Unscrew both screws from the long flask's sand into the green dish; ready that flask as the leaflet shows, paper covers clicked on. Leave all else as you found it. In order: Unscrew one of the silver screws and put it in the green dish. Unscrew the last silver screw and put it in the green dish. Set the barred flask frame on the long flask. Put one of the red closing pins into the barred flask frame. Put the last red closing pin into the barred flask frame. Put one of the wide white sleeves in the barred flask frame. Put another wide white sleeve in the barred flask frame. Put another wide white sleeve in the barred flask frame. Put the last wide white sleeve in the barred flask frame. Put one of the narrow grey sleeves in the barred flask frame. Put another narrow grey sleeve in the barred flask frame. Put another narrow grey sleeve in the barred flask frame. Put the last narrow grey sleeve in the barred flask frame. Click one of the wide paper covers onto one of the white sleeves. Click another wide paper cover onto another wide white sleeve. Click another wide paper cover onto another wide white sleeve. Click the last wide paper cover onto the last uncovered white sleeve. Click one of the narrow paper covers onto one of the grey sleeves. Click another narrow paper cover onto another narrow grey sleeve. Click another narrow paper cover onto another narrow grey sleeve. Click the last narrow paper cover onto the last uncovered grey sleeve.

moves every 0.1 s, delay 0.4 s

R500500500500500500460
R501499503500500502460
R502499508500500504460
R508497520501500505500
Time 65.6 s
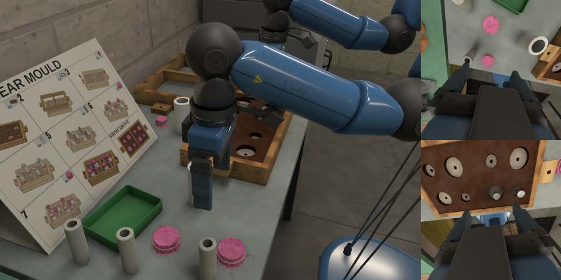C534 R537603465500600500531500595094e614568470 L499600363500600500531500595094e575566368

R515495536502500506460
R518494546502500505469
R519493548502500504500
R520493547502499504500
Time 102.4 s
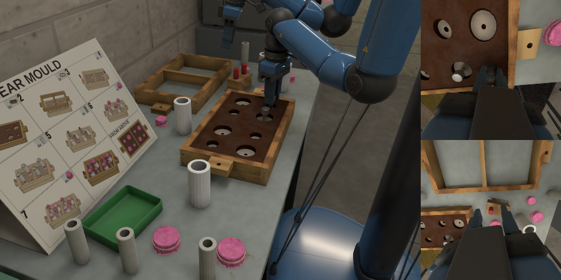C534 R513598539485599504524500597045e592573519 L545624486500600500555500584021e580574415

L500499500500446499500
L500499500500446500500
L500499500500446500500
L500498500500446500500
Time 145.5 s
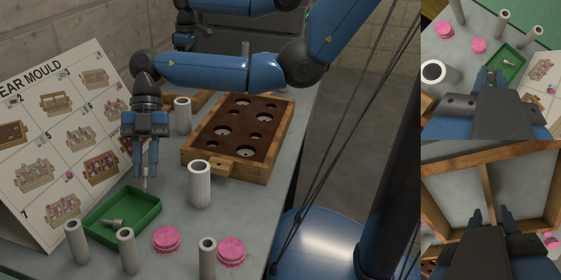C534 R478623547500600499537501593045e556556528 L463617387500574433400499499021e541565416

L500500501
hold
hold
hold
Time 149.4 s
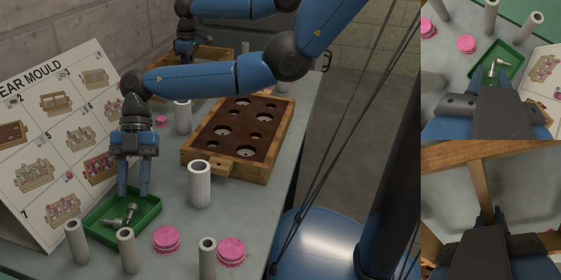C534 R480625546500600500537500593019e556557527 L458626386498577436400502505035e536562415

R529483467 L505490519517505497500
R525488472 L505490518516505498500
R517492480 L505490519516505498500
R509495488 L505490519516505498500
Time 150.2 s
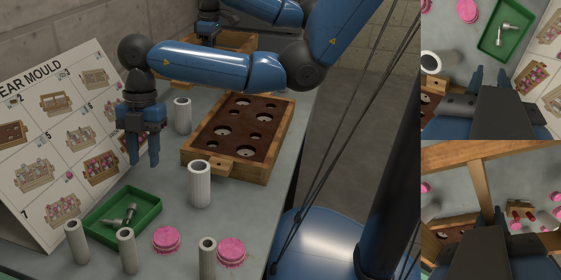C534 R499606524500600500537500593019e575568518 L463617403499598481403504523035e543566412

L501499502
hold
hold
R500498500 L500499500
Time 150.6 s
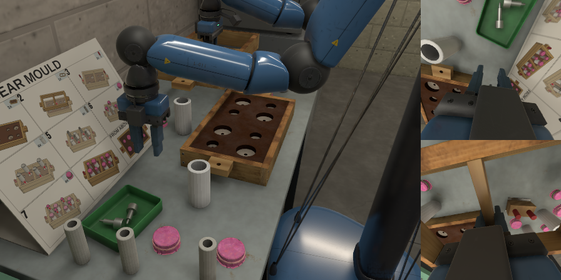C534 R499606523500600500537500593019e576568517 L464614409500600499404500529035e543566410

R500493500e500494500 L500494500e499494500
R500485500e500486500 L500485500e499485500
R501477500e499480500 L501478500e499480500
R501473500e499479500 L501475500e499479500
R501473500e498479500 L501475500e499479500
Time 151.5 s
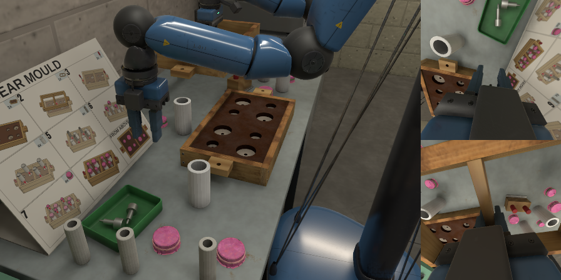C534 R499596523500600500537500593019e576561517 L464603409500600500404500529035e543558410

L501499500
hold
hold
hold
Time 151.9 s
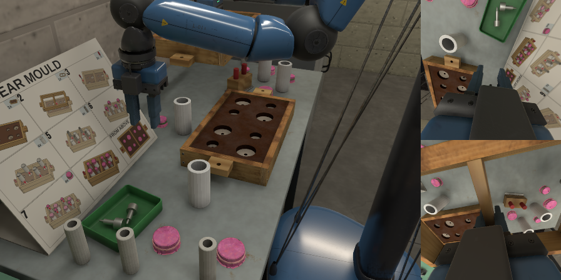C534 R499589523500600500537500593019e576551517 L464596409500600500404500529035e543549410

B500501500
B501506500
B502516500
B503527501
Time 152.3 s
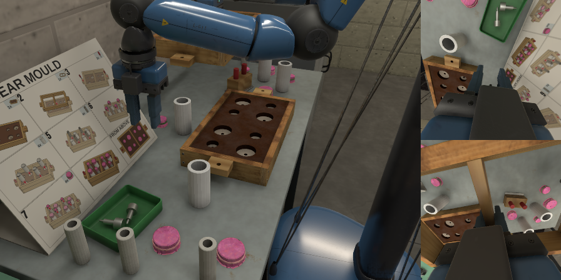C534 R499589523500600500537500593019e576551517 L464597409500600500404500529035e544549410

B505537501
B506545501
L499502495 B507551501
B507555502
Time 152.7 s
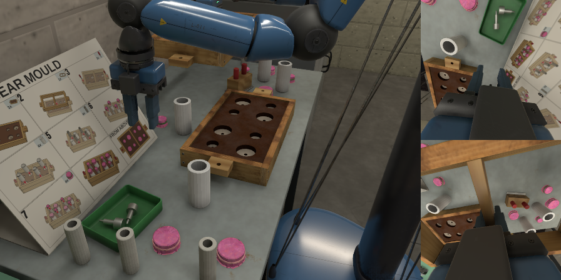C534 R498589520500600499537501593019e575551514 L463596406500600499404500529035e542549407

B507557502
R501498501 B507558501
B507556501
B507552501
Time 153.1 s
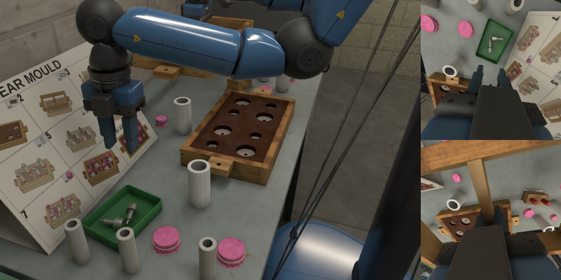C534 R489589499500600500537500593019e567551496 L455597385500600500404500528035e535549389

B506547501
B505540501
B504531501
B503521501
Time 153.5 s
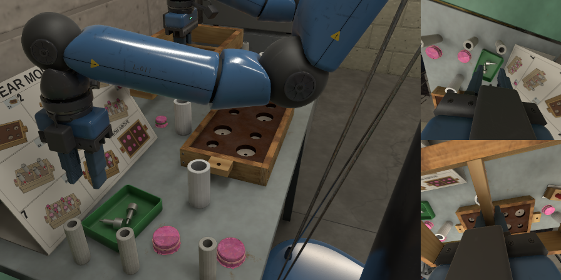C534 R479589474500600500536500593019e558551472 L446597360500600500404500528035e526549364

B502511500
hold
hold
hold
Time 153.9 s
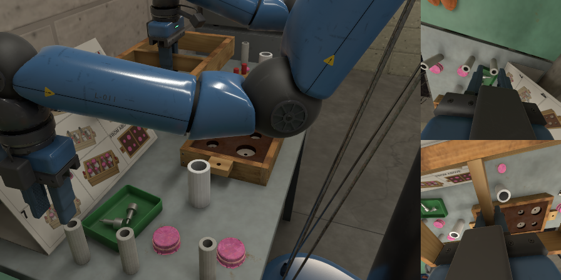C534 R473589457500600501536499593019e551551454 L439597343500600500404500528035e519549347

hold
hold
hold
R509502499 B500500500
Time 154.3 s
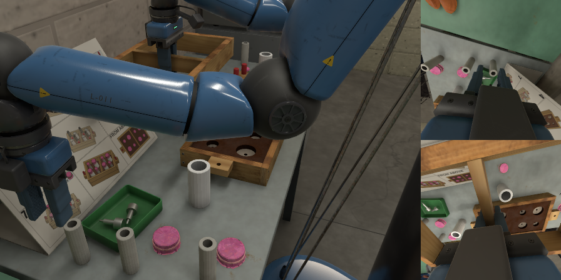C534 R472589457500600500536500593019e549551452 L439596343500600500404500528035e518549344

R519507502
R531512504
R539515504
R543517503
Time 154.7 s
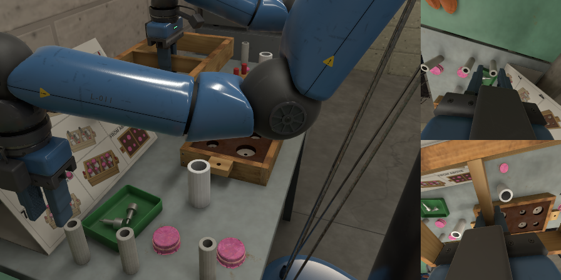C534 R473589457500600500536500593019e549551452 L439597342500600500404500528035e518549344

R544517502
R544518502
R543520502
R542522503500501500500
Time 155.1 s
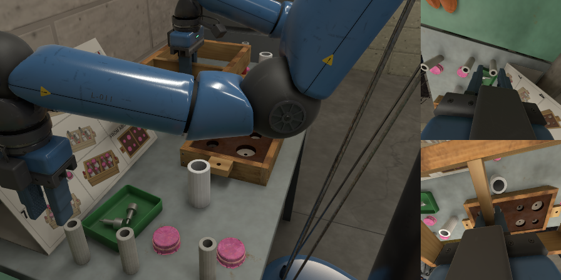C534 R487595459500600500536500593019e562555452 L439596343500600500404500528035e518549345

R540524503
R536527503501501499500
R530528502
R519524501
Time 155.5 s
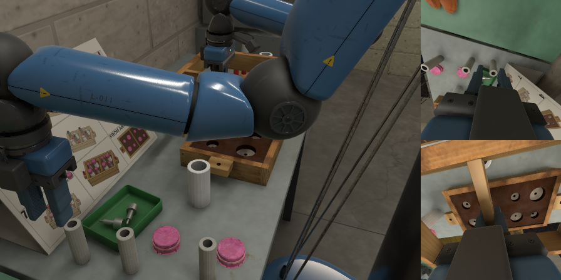C534 R506605459500600500536500593019e583557450 L439597343500600500404500528035e518549345

R508518500
R502509500
hold
hold
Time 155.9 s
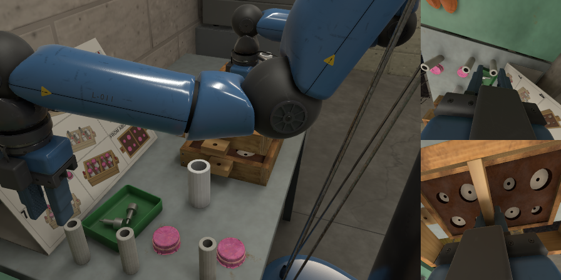C534 R521617460500600501538499593019e599556447 L439596343500600500404500528035e518549345

hold
hold
hold
R500501500500500501500
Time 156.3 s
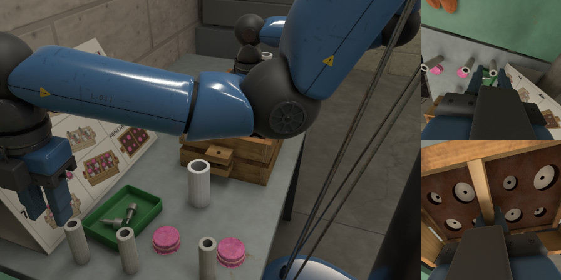C534 R522621461500600501538499593019e601555447 L439597343500600500404500528035e518549345

R501503501
R501505501
R501505500499500500500
R500505500
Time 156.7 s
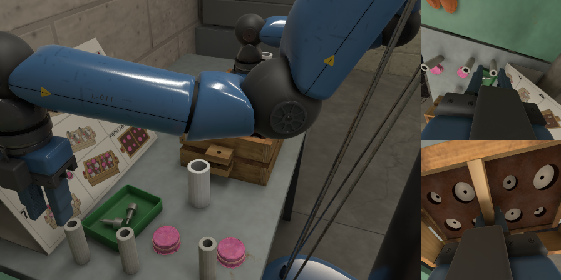C534 R522621461500600501538499593019e601555447 L439596343500600500404500528035e518549345

R500505500
R500505499
R500504499
R500503500
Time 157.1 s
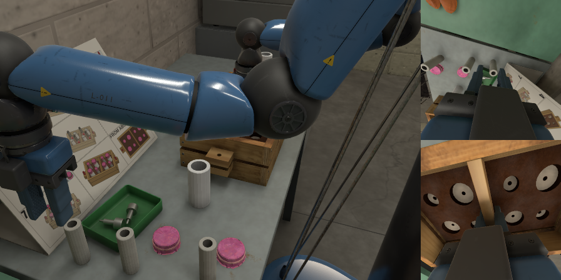C534 R522624461499600500538500593019e601555447 L439597343500600500404500528035e518549345

hold
hold
hold
R500499500500500500500
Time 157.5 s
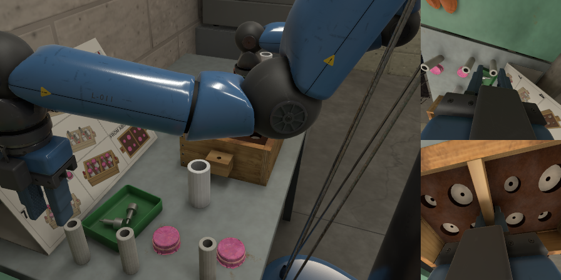C534 R522626461500600500538500593019e600555447 L439596343500600500404500528035e518549345

R500499500
hold
hold
R500500500500500500525
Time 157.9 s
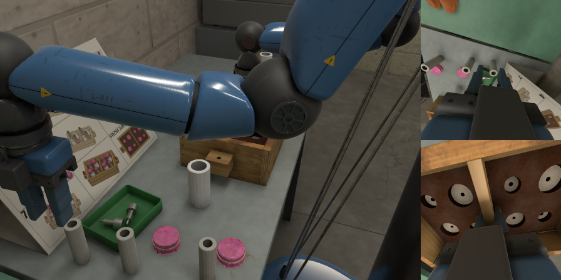C534 R522626461500600500538500593019e600555447 L439597343500600500404500528035e518549345

hold
hold
hold
hold
hold
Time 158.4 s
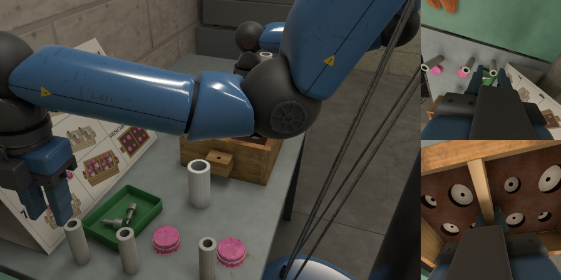C534 R522626461500600500538500593019e600556447 L439596343500600500404500528035e518549345

hold
R501493500
R501484500
R501471504
R500459510
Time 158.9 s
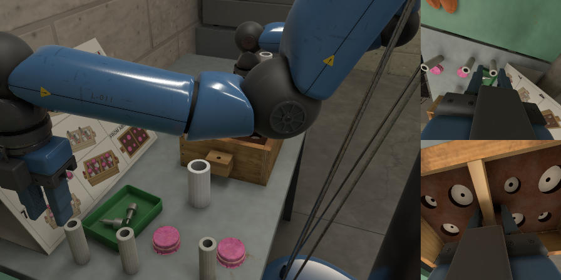C534 R522626461500600500538500593044e600556447 L439597343500600500404500528035e518549345

R500458521
R500464533
R499475543
R499487550
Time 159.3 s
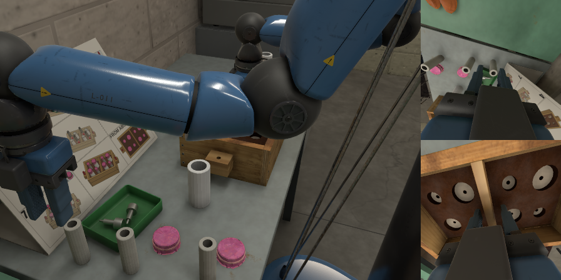C534 R522618462500600500538500593044e601555446 L439597343500600500404500528035e518549345

R499497553
R499504554
R499509553501499500500
R499512553
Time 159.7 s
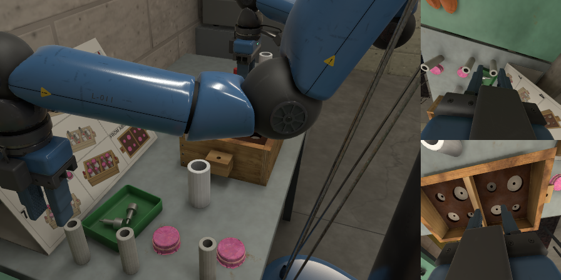C534 R522603475499600500538501593044e595556445 L439596343500600500404500528035e518549345

R499513552
R499513552
R499513552
R499512550
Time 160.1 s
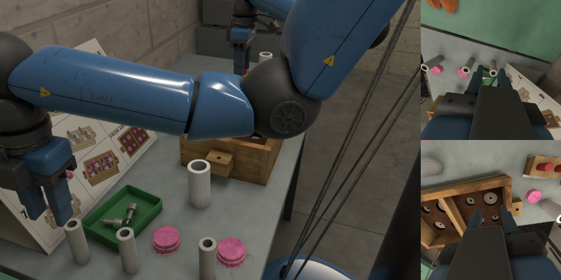C534 R522604498499600499537501593044e584557449 L439597343500600500404500528035e518549345

R500510541500500500500
R500507530
R500504516
R500501506
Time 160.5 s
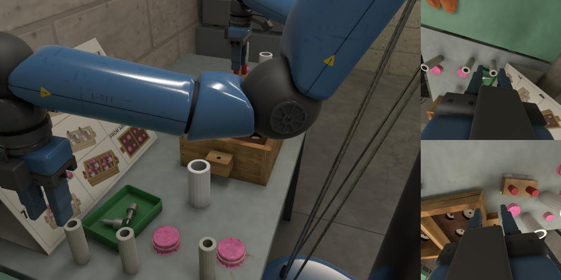C534 R521610521499600500537501593044e574556461 L439596343500600500404500528035e518549345

hold
hold
R500510500501500499491
R501521500
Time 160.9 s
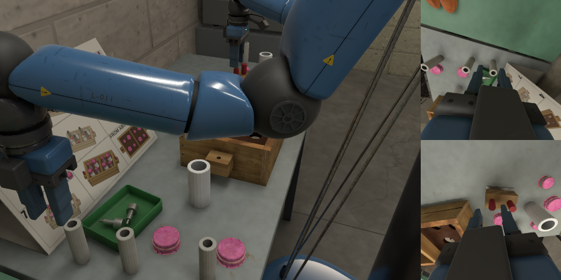C534 R521613535499600499537501593044e568554470 L439596343500600500404500528035e518549345

R501524500
R500520501
R500511500
hold
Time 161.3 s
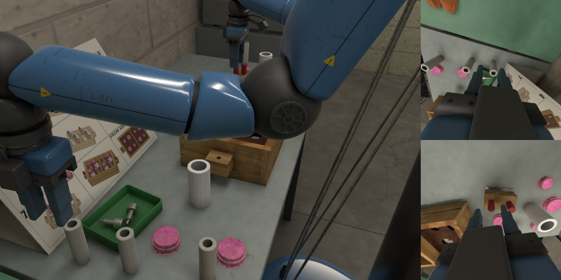C534 R521615535500600500537500593044e568554470 L439596343500600500404500528035e518549345

R500500499
R500500500
hold
hold
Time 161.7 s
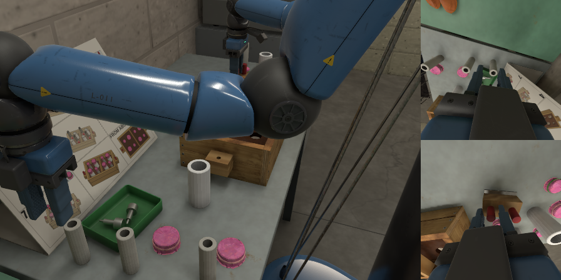C534 R521623535500600500537500593035e568554471 L439596343500600500404500528035e518549345

R500500500500500500465
hold
hold
R500499500
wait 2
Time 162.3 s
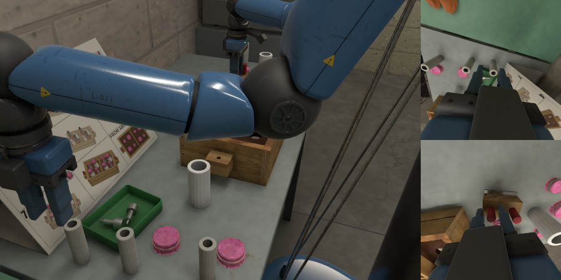C534 R521623535500600500537500593035e568554471 L439596343500600500404500528035e518549345

R500498500
R500489500
R501478499
R500468499500499500500
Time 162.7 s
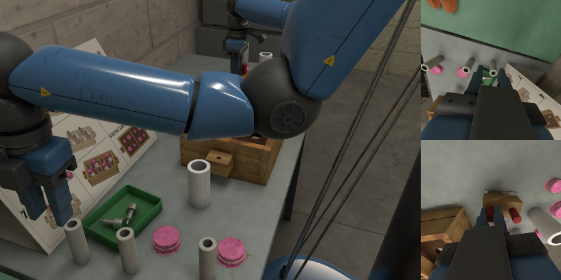C534 R521623535500600500537500593017e568554471 L439596343500600500404500528035e518549345

R500462497500497500500
R498460485500492500500
R496461472500487500500
R494468461500485500500
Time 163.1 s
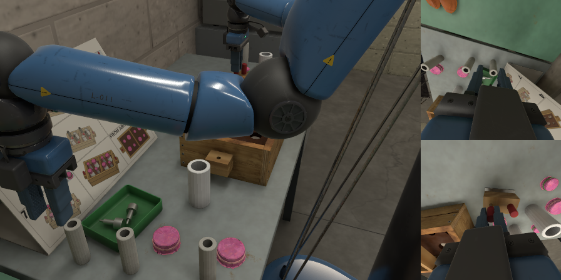C534 R521617535500600500537500593017e568554470 L439596343500600500404500528035e518549345

R493475454500483501500
R493481450501482502500
R492486448502481502500
R492490447502481502500
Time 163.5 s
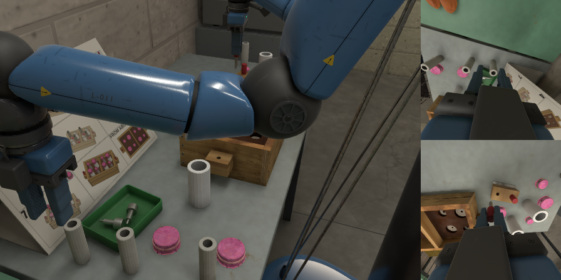C534 R520599527499600501523499597017e570555466 L439596343500600500404500528035e518549345

R492492447501481503500
R491493447500481503500
R491495447500481502500
R492496446500481502500
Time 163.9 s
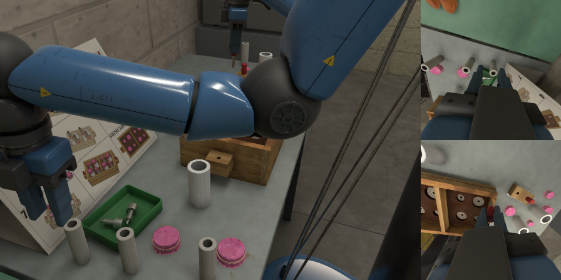C534 R516591504497600504495496600017e576557455 L439597343500600500404500528035e518549345

R492497445500481502500
R492498445499481501500
R492499445499481500500
R491501445499482500500
